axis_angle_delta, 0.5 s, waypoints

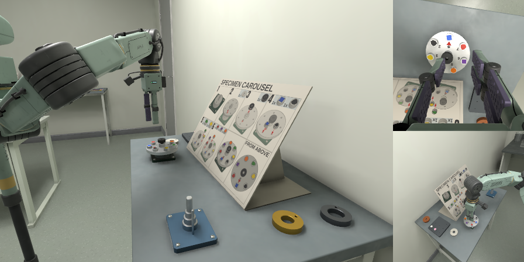R 622 31 143, 0 1 -100, -12 99 1, 42. Base. Camera 548 -728 308, 28 92 -28, 96 -29 -1

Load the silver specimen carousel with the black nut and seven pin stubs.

position: 1.9 -2.4 4.7; rotation: -0.62 0.53 0.58 0.6; gripper: 6.0
base: 0.0 0.0 0.0
